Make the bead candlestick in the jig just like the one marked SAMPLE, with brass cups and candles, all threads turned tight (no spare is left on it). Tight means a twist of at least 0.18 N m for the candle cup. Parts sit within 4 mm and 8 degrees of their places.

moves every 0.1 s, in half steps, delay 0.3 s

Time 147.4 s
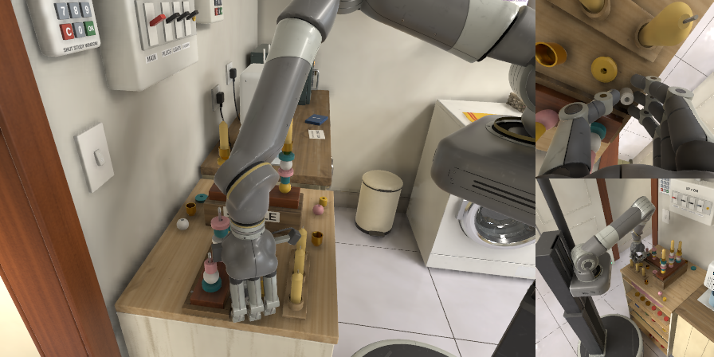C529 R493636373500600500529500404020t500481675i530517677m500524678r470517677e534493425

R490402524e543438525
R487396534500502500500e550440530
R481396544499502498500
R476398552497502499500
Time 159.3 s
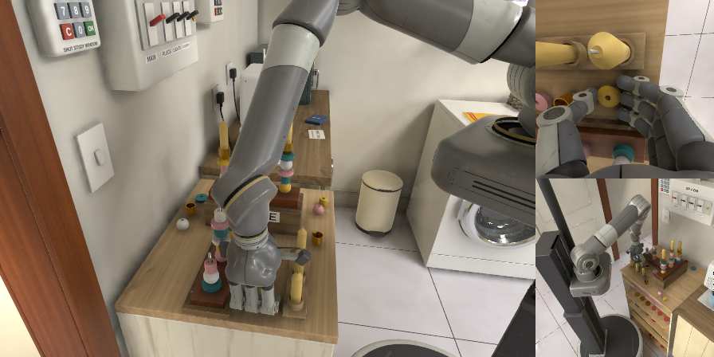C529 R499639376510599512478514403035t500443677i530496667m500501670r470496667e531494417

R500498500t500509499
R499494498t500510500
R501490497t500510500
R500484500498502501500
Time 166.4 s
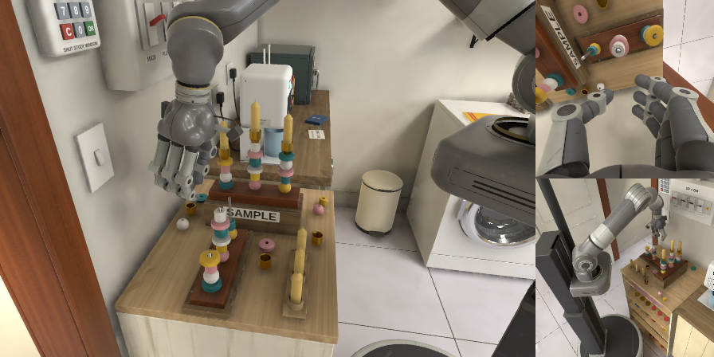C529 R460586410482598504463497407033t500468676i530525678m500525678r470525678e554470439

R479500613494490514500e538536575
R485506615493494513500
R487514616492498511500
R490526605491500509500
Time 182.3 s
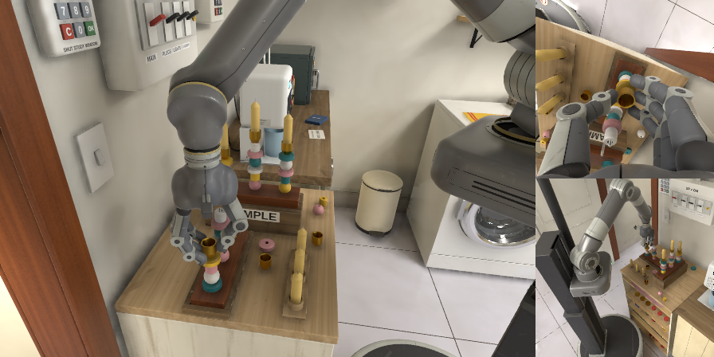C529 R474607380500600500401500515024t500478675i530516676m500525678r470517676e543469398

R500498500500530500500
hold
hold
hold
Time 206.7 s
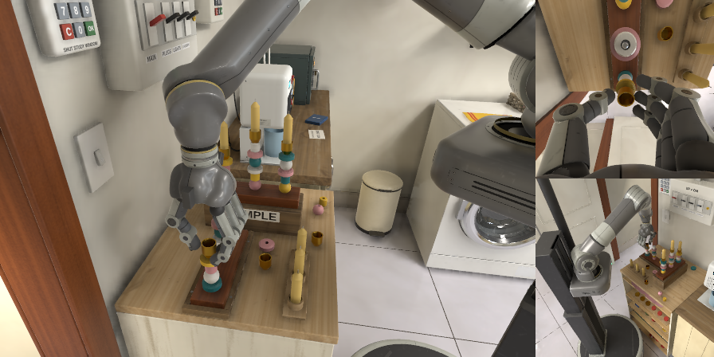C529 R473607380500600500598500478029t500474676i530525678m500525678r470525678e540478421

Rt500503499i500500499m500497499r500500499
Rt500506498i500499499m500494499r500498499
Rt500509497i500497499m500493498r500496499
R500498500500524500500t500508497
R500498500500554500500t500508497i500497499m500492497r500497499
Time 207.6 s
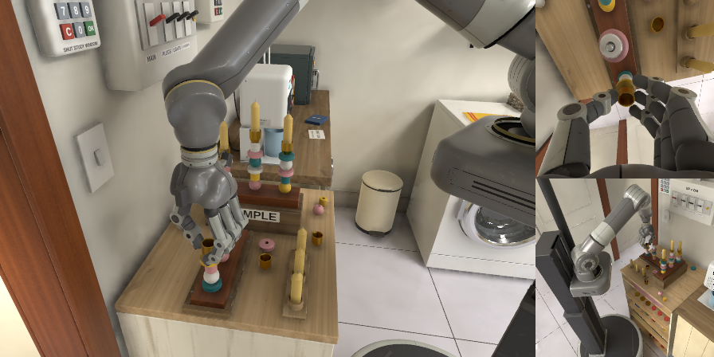C529 R473607381500600500577500436024t500478675i530520677m500525678r470519676e541476419

R503498501501604502500
R502498499500604500500
R502498499500606500500
R502500499500606500500
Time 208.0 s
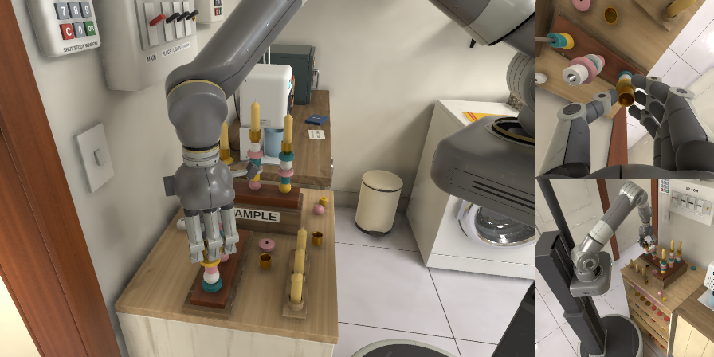C529 R474607381500600500518500402024t500478675i530519677m500525678r470518677e541473413

R502498499500606500500
R502498499500608500500
R502500499500606500500
R502500499500606500500
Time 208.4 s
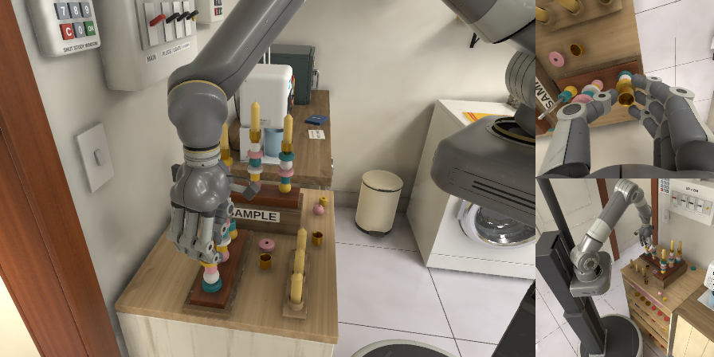C529 R474607381500600500440500420024t500478675i530519677m500525679r470518677e542470406

R502498499502606499500
R502498499502606499500
R500500500500598500500
R500500500500582500500
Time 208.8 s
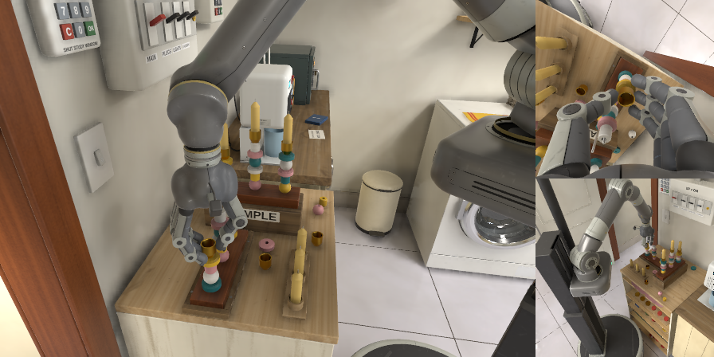C529 R474607380500600500400500491024t500478675i530519677m500525679r470518677e543468397

R500498500500552500500
R500498500500520500500
hold
hold
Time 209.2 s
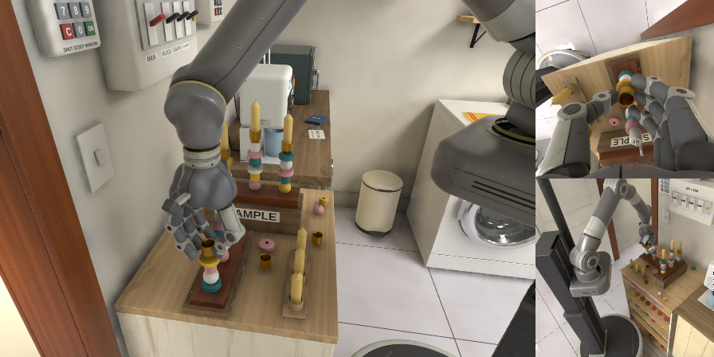C529 R474607380500600500414500551024t500478675i530519677m500525679r470518677e543468390

hold
hold
R501498502
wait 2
Rt500505499m500493498
Rt500501500m500498500
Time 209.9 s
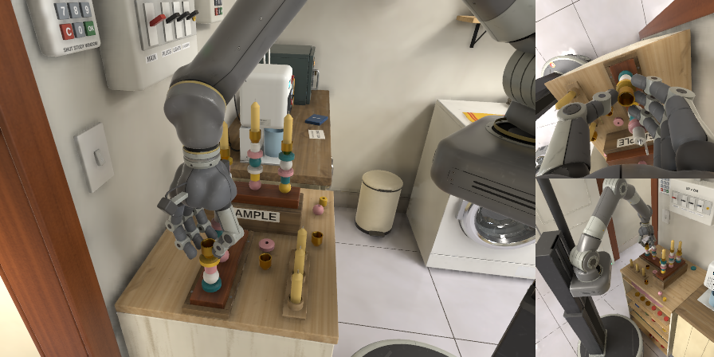C529 R474606380500600500414500551026t500477676i530519677m500526679r470518677e544468390

Rt500499500i500501500m500501500r500501500
Rt500498500i500503500m500502500r500503500
Rt500497499i500504500m500504499r500504500
Rt500495499i500506500m500505499r500506500
Rt500494500i500506501m500503500r500506501
Ri500506501m500501500r500506501
R500500500500494500500t500497501m500499500
R500500500500468500500r500503501
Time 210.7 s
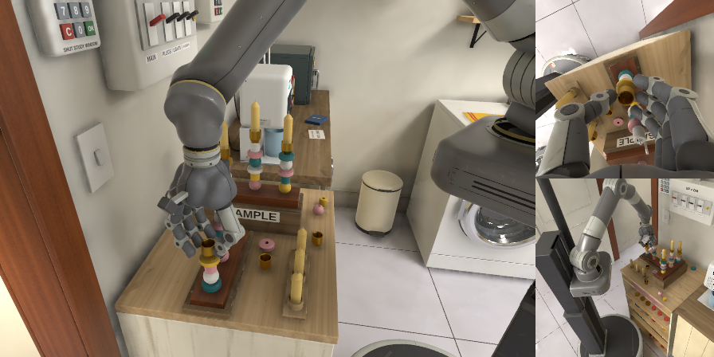C529 R474606380500600500414500551034t500473675i530524677m500530678r470524677e544468390

R501498502500438500500
R501498502500414500500
R501500502500400500500
R501500502500394500500
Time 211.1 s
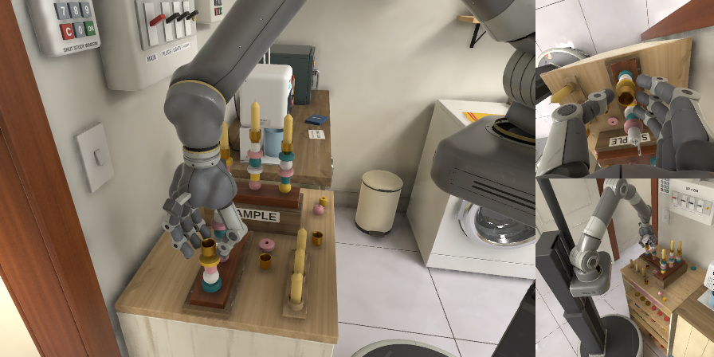C529 R474606380500600500404500528037t500470676i530528678m500529678r470528678e543468393

R501498502500394500500
R501498502500394500500
R499500503500394500500
R498500501500394500500
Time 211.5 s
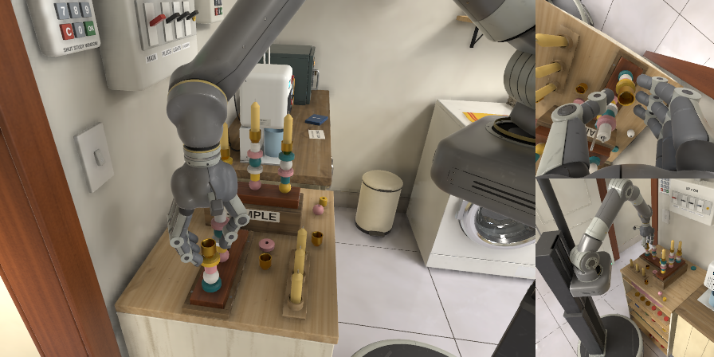C529 R474606381500600500414500450037t500470676i530528678m500529678r470528678e543469402

R498500501499394498500
R498500501500394500500
R498500501500394500500
R499500498500396500500
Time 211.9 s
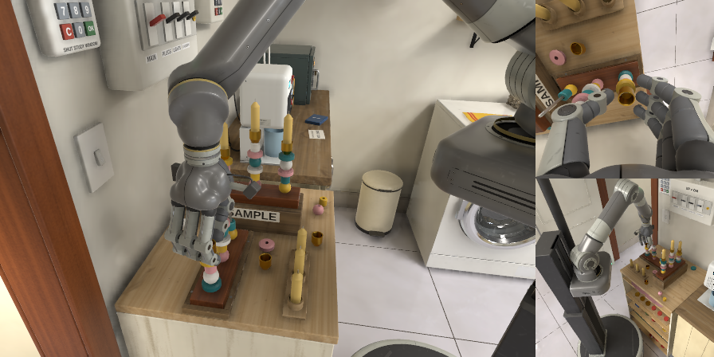C529 R474606381500600500479500402037t500470676i530528678m500529678r470528678e542471410

R499500498500398500500
R497500499500398500500
R499500498500400500500
R499498498500412500500
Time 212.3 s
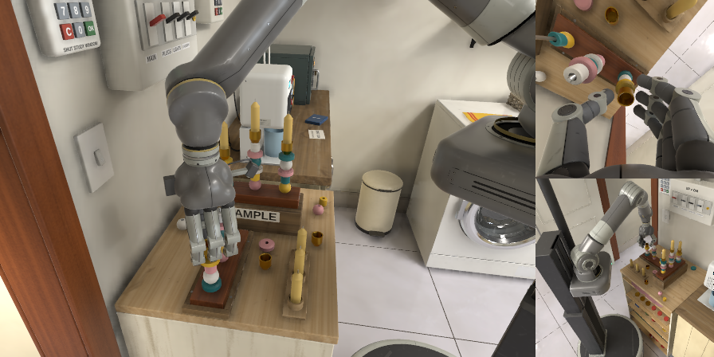C529 R474606381500600500557500418037t500470676i530528678m500529678r470528678e541474417

R500500500500428500500
R500500500500458500500
R501500502500486500500
hold
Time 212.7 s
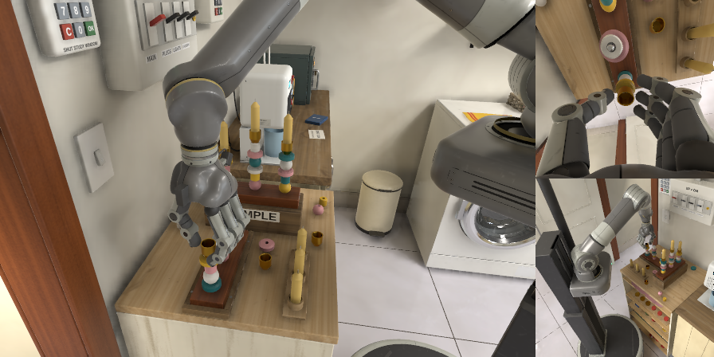C529 R473606380500600500596500472037t500470676i530528678m500529678r470528678e541477421

hold
Rt500503500i500497500m500496500r500497500
Rt500505500i500496500m500494500r500495500
Ri500496500r500495500
Rt500505500i500496500m500494500r500495500
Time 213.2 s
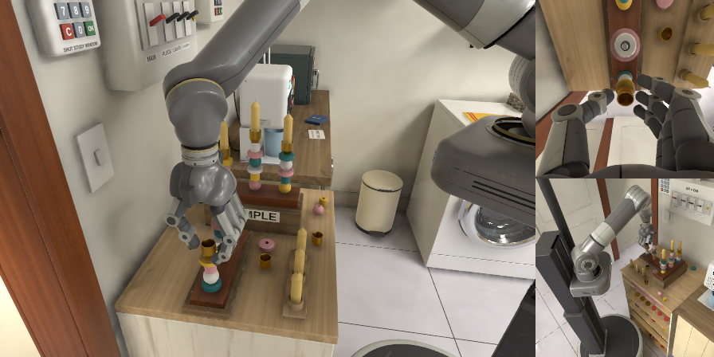C529 R473606381500600500598500478036t500470676i530528678m500529678r470528678e541477422

Rt500501500i500501500m500499500r500499500
Rt500502499i500499500m500498499r500499500
Rt500505498i500498499m500496498r500498499
Rt500508497i500496499m500494498r500497499
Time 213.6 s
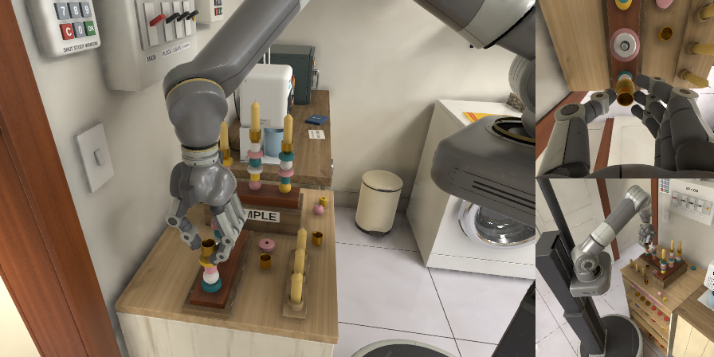C529 R473606381500600500598500478027t500475676i530524678m500525679r470523678e541477422

R500500500500502500500
R500498500500526500500t500508498i500497499m500493498r500497499
R502498499500556500500
R502498499500580500500i500498500
R503500501500596500500m500492498r500498500
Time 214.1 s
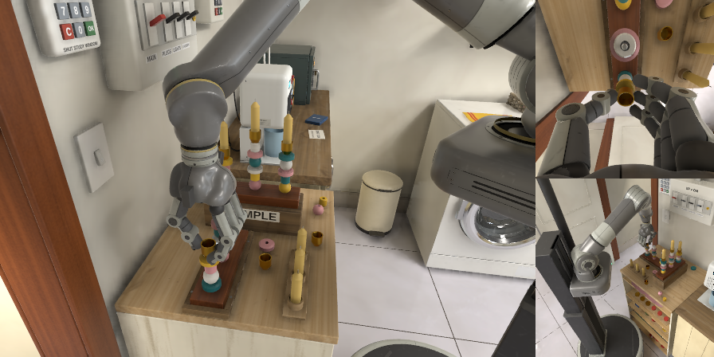C529 R473606381500600500595500470024t500477675i530521677m500524678r470520677e541477421

R503500501500602500500
R503498501500602500500t500507498i500499500
R503500501500602500500i500499500m500491498r500499500
R502500499500600500500
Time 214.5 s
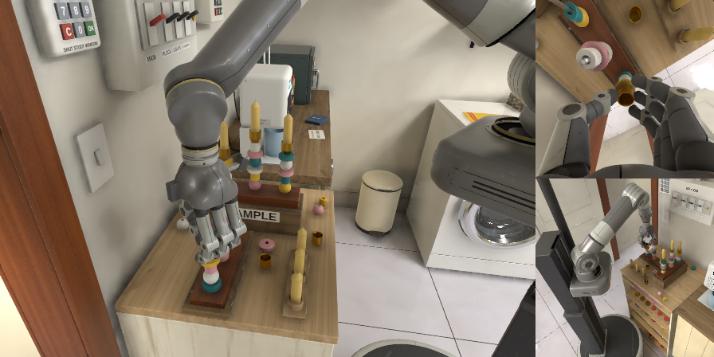C529 R474606381500600500545500410024t500477675i530519677m500524678r470518677e541474416

R502498499502602499500
R503500501502606499500
R501500502500606500500
R502500499500606500500
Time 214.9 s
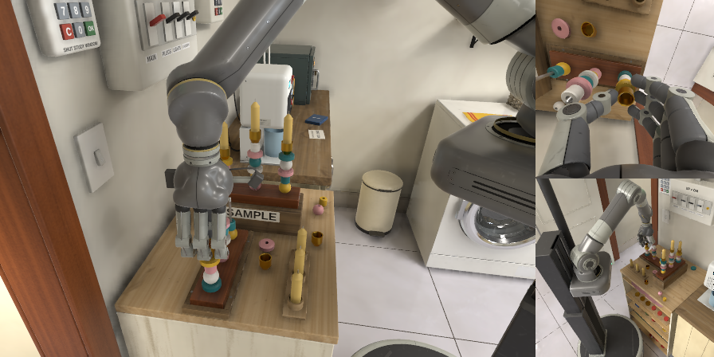C529 R474606381500600500477500403024t500477675i530518677m500525679r470517677e542471409

R502500499500606500500
R500500500500608500500
R500500500502608499500
R500500500502606499500
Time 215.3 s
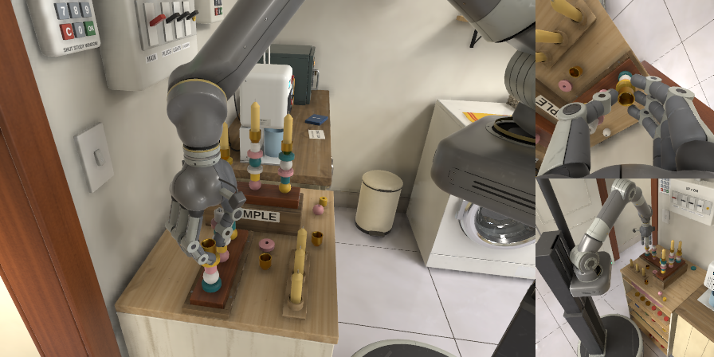C529 R474606380500600499408500461024t500478675i530518677m500525679r470517677e543469402

R500500500500596500500m500490497
R501500502500580500500
R501500502500552500500
R500500500500520500500
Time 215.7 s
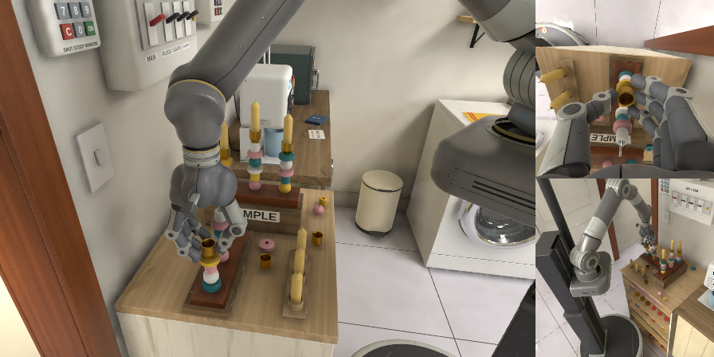C529 R474606380500600500404500529024t500478675i530518677m500525679r470517677e543468393

R501500502500504500500
hold
Rt500506498m500491498
Rt500503499m500496499
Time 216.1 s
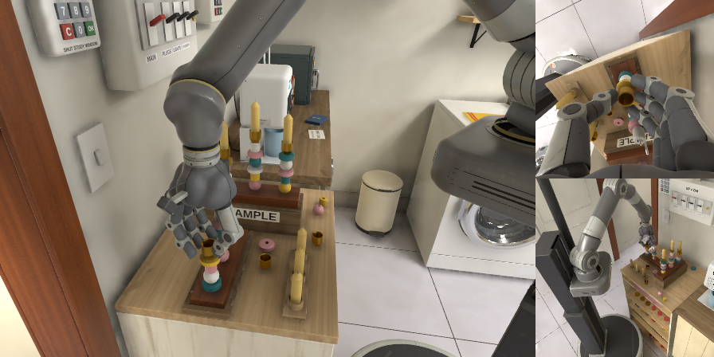C529 R474606380500600500414500551024t500478675i530518677m500525679r470517677e544468391

Rt500499500m500501500
Rt500498500i500502500m500502500r500502500
Rt500497500i500504500m500503500r500504500
Rt500496500i500505500m500504500r500505500
Rt500494500i500507501m500504500r500508501
Ri500506501m500501499r500507501
Ri500505501r500506501
hold
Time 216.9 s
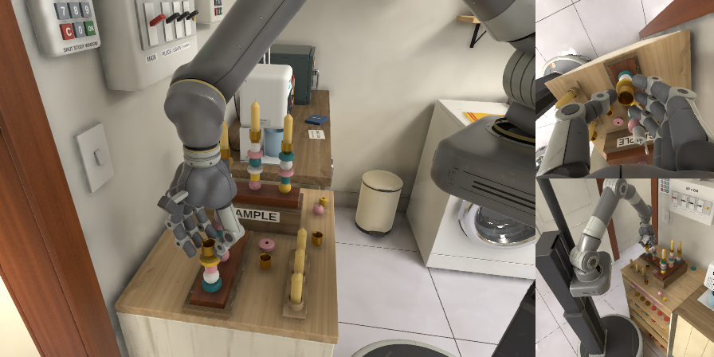C529 R474606380500600500414500551032t500474675i530522677m500529679r470521677e544468391

Ri500502500
R502498499500482500500r500502500
R502498499500452500500i500501500
R501500502500424500500
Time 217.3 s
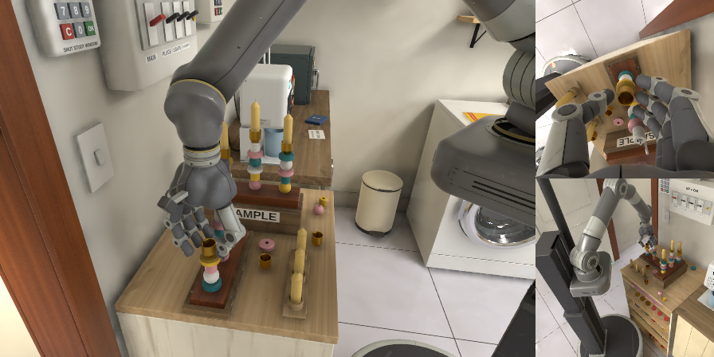C529 R474606380500600500414500551036t500470676i530527678m500529678r470527678e544468391

R499500503500406500500
R499500503500396500500
R501500502500394500500
R501498502500394500500
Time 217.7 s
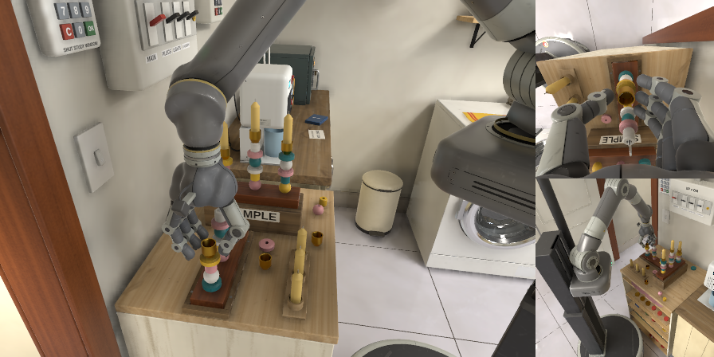C529 R474606380500600500400500499036t500470676i530528678m500529678r470529678e543468396

R499498503500394500500
R499500503500394500500
R498500501500394500500
R497500499500394500500
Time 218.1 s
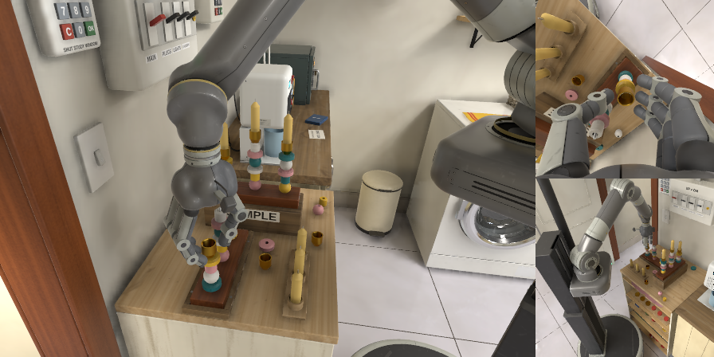C529 R474606381500600500433500426036t500470676i530528678m500529678r470529678e542469405

R498500501500394500500
R498500501500396500500
R500500500500396500500
R499500498500398500500
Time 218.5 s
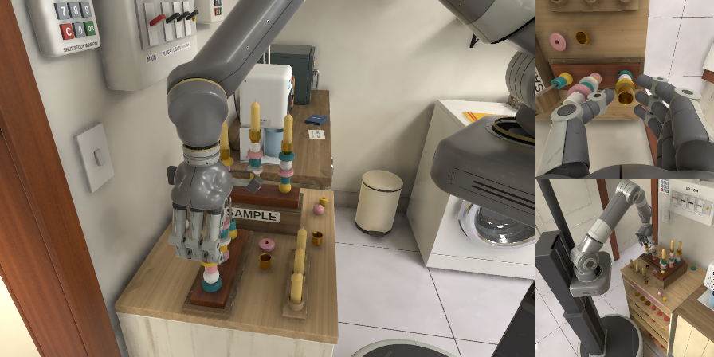C529 R474606381500600500500500400036t500470676i530528678m500529678r470529678e542472413

R499500498500400500500
R499500498500406500500
R499498498500418500500
R500500500500440500500
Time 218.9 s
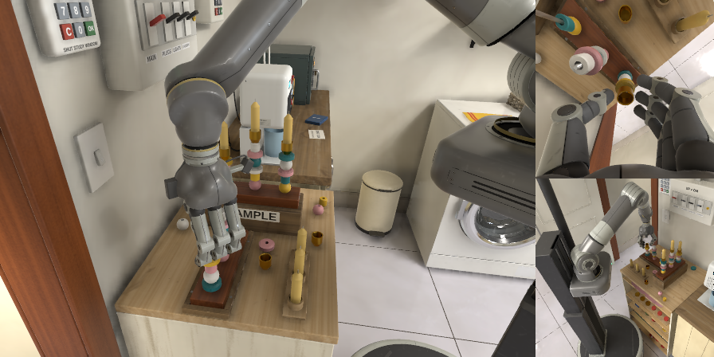C529 R474606381500600500572500430036t500470676i530528678m500529678r470529678e541476419

R500500500500472500500
hold
hold
hold
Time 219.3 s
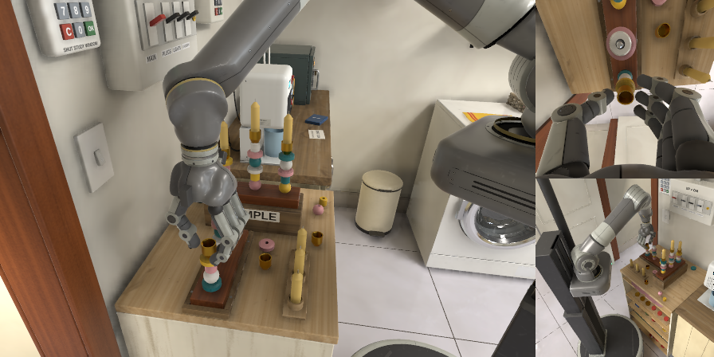C529 R473606381500600500598500478036t500470676i530528678m500529678r470529678e541477422

Rt500504500i500496500m500495500r500496500
hold
Rt500504500i500496500r500496500
Rt500504500i500496500m500495500r500496500
Rt500504500i500496500m500501500r500496500
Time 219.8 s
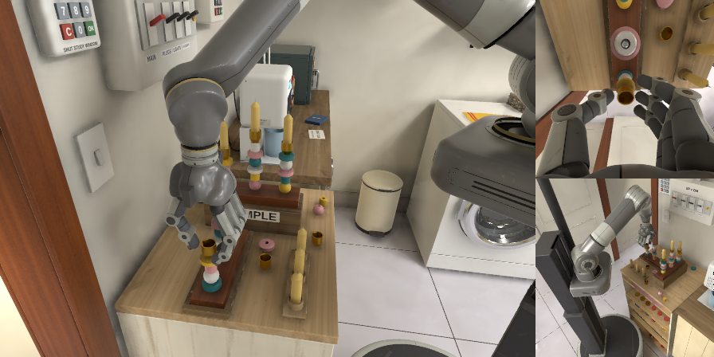C529 R473606380500600500598500478033t500471676i530527678m500527678r470527678e541477422

Rt500501500i500501500m500499500r500500501
Rt500502499i500501500m500498499r500501500
Rt500504498i500499499m500495498r500499499
Rt500506498i500497499m500494498r500497499
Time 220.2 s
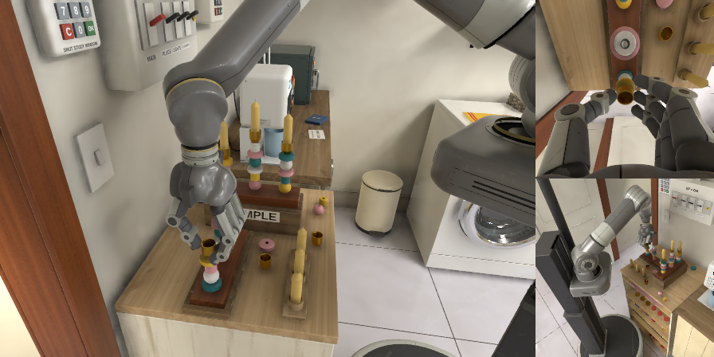C529 R473606380500600500598500478027t500475676i530522678m500525678r470523678e541477422

hold
R500500500500514500500t500506499i500497500
R501500502500542500500m500494499r500498500
R503500501500568500500m500493499e502484474
R503500501500588500500t500507498i500498500e503478460
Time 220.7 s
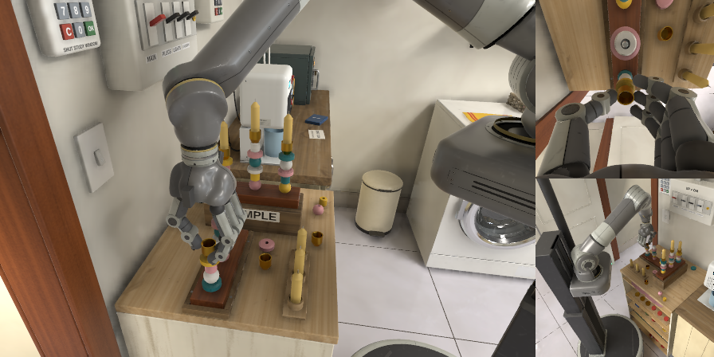C529 R473606380500600500597500477025t500476675i530521677m500524678r470521677e541477421

R503500501500598500500m500492498r500498499
R503500501500602500500t500508497i500498499m500492498
R503500501500602500500
R503500501500604500500r500499500
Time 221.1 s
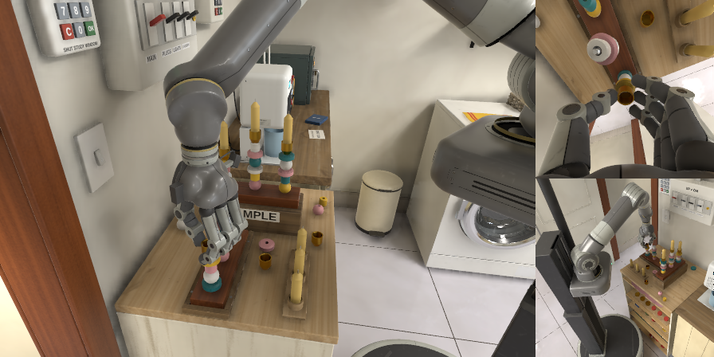C529 R473606381500600500569500428024t500477675i530519677m500524678r470520677e541473415

R503500501500606500500t500508498
R504500498500608500500
R504500498500608500500m500491498
R504500498502606499500
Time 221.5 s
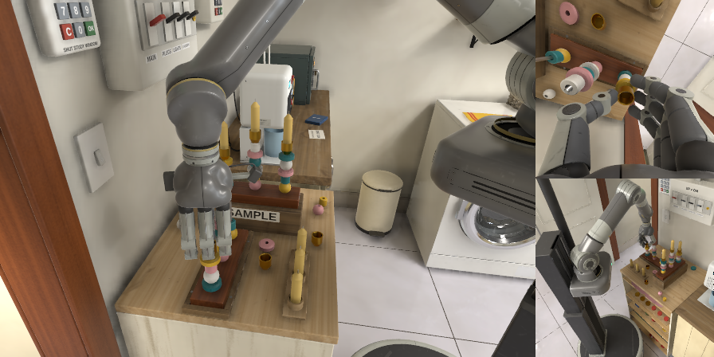C529 R474606381500600500496500400024t500477675i530517676m500524678r470518676e542471408

R503500496502606499500
R501500497500606500500
R501500497500606500500
R501500497500606500500
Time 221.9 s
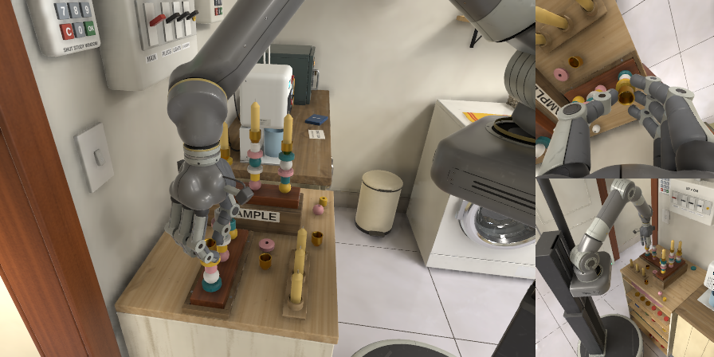C529 R474606381500600500416500445024t500478675i530517676m500525679r470518677e543468399

R501500497500602500500
R501500497500586500500
R499500498500564500500
R499500498500534500500t500506498
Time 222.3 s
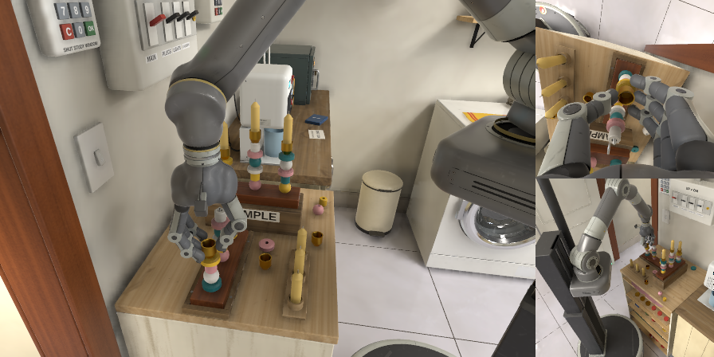C529 R474606380500600500401500514024t500478675i530517676m500525679r470518677e544467391

R500500500t500505498
hold
hold
hold
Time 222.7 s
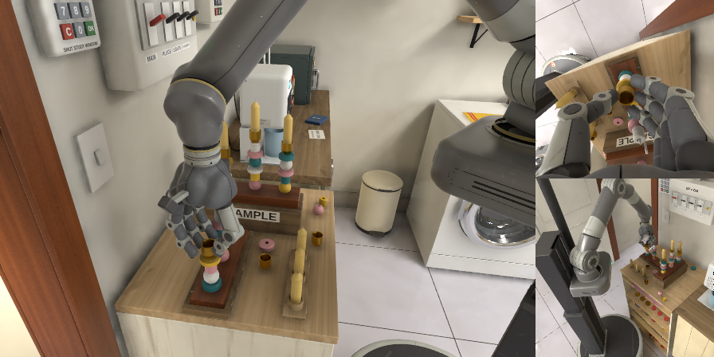C529 R474606380500600500414500552024t500478675i530517676m500525679r470518677e544467388

hold
R500502500
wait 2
Rt500504498m500494498
Rt500501500m500498500
Rt500499500i500501500m500501500r500501500
Rt500498500i500503500m500503500r500503500
Rt500496500i500504500m500504500r500504500
Rt500494500i500507501m500505500r500507501
Rt500494500i500507501m500503500r500507501
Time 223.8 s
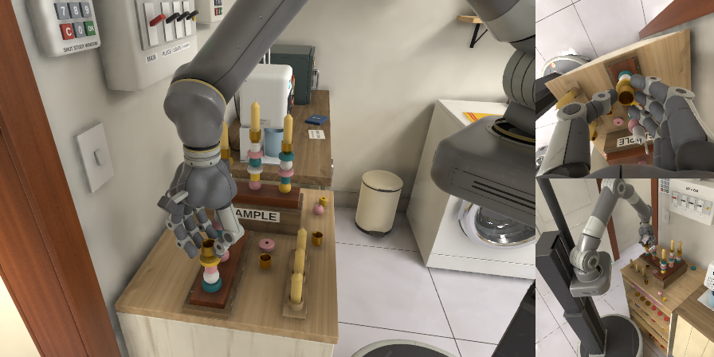C529 R474606380500600500414500551028t500476675i530518676m500527679r470519677e544467388

Ri500507501m500500499r500506501
Ri500505501r500504501
hold
R500500500500492500500i500502501
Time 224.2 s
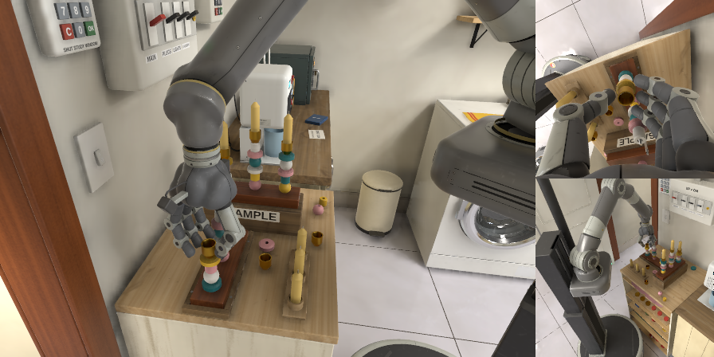C529 R474606380500600500414500551036t500471675i530525677m500530679r470526677e544467388

R500500500500464500500r500501500
R501500502500434500500
R502498504500410500500
R501498502500396500500
